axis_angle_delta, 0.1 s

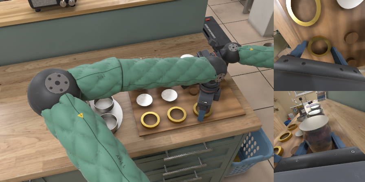R 815 52 47, -2 97 -26, 100 2 0, 72. L 620 43 24, -1 1 -100, 87 -50 -1, 84. Camera 81 365 811, 65 -9 -75, -18 -98 -5

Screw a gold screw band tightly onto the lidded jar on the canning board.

right position: 0.0 0.0 0.0; rotation: 0.76 0.62 -0.17 0.1; gripper: 6.3
left position: 0.0 0.0 0.0; rotation: -1.00 0.04 0.01 0.5; gripper: 6.5
